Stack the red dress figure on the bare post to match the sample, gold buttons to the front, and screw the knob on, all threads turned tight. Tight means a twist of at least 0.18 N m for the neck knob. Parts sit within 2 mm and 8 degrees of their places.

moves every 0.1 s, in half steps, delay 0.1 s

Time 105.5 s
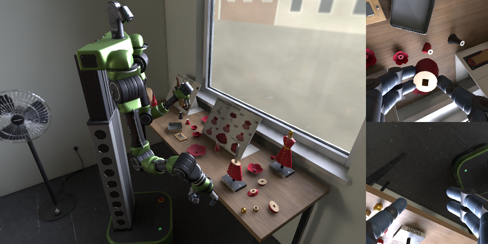C530 R516700421506598517406500535057t500462646i512536646m488536646e444683474 L505681633510593537483465592027t500521645i512477646m488477646e431684596

L565466357492554490500
L565466357492552490500
R498500501 L563466356490550491500
L563468356489548493500
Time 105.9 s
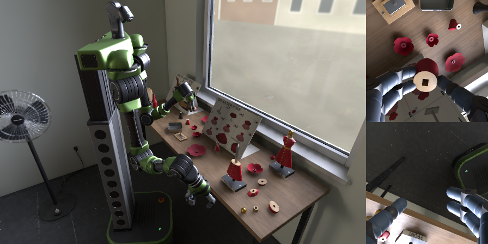C530 R514701420506598516407500537057t500462646i512536646m488536646e443683476 L516675609524593528510469594027t500521645i512477646m488477646e435684594

L563468356487546494500
L563468356488544496500
L563468356487542498500
L563468356487540500500
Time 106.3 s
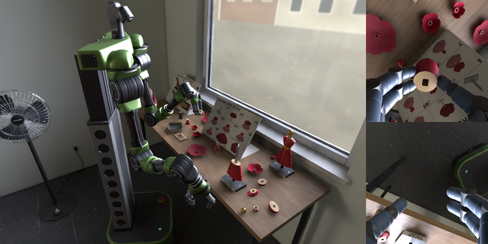C530 R514701420506598516407500537057t500462646i512536646m488536646e443683476 L526670584532593516534473590027t500521645i512477646m488477646e445682588

L565470355485538501500
L565470355486536503500
L564470354486534503500
L564470354485534505500
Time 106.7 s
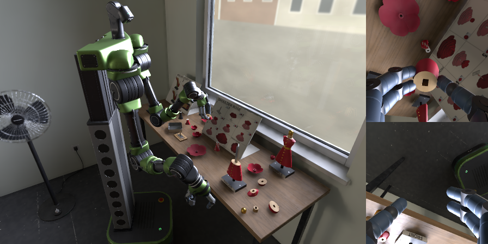C530 R514701420506598516407500537057t500462646i512536646m488536646e443683476 L537665559532595502553480583027t500521645i512477646m488477646e457678578

L564472354485534505500
L565474355486532507500t500487496i500512496
L565478355486530507500
L565480355486530507500
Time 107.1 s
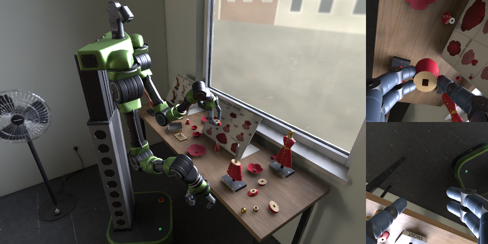C530 R514701420506598516407500537057t500462646i512536646m488536646e443683476 L547661533527596490568488572027t500521645i512477646m488477646e468670566

L567482355486530507500
L566484353486528507500
L567490355486526507500
L564494358485524505500
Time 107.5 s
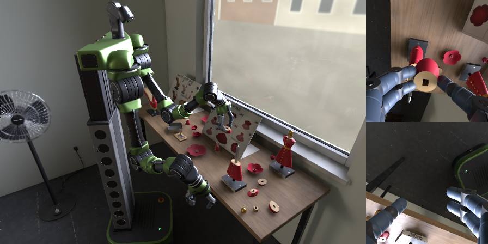C530 R514701420506598516407500537057t500462646i512536646m488536646e443683476 L558659508519596480580497560027t500522645i512477646m488478646e478658555

L555500376486520503500
L545502401488514502500
L527502439
L513498472494504500500
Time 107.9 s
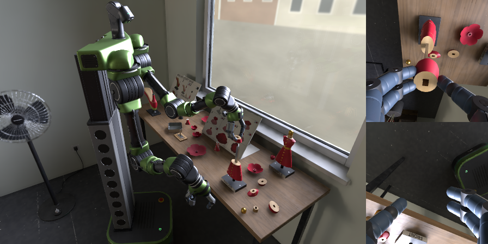C530 R514701420506598516407500537057t500462646i512536646m488536646e443683476 L566659487513595473586503551027t500522645i512477646m488478646e485645546

hold
Lt500491498i500508498m500509498
hold
Lt500491497
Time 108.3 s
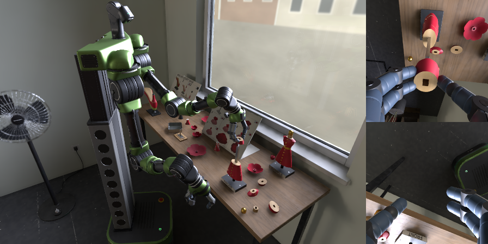C530 R514701420506598516407500537057t500462646i512536646m488536646e442683476 L568659485513595471586504550028t500522646i512477646m488478646e486643544

hold
hold
R499496504 L497500503
L498500505
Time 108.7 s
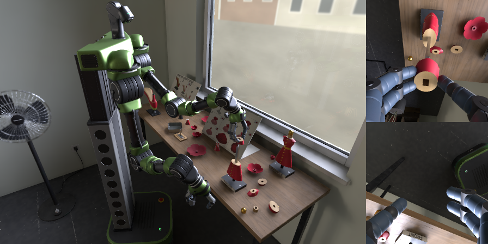C530 R514701420506598516407500537057t500462646i512536646m488536646e443683476 L568659485513595471586504550028t500522645i512477646m488478647e486643544

hold
R497498503
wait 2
L494504502
L492512503499498498500
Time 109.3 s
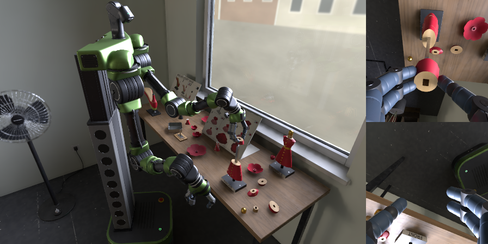C530 R514701420506598516407500537057t500462646i512536646m488536646e442683476 L568660485513595471586504550028t500522645i512477646m488478647e486643545

L492522503
L494528502
L496532501
L496540501
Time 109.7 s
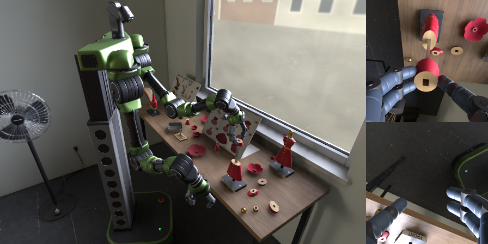C530 R514701420506598516407500537057t500462646i512536646m488536646e442683476 L567663485514595471586503551028t500522645i512477646m488478647e485645545

L496556501
L497574503
L497588503
L497592503
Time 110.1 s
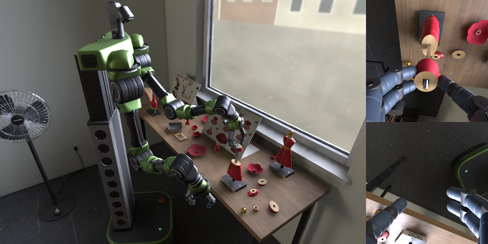C530 R514701420506598516407500537057t500462646i512536646m488536646e442683476 L567672485514595471586503551028t500522645i512477646m488478647e483648547

L497594503
L497588503
L497564503
L499538503
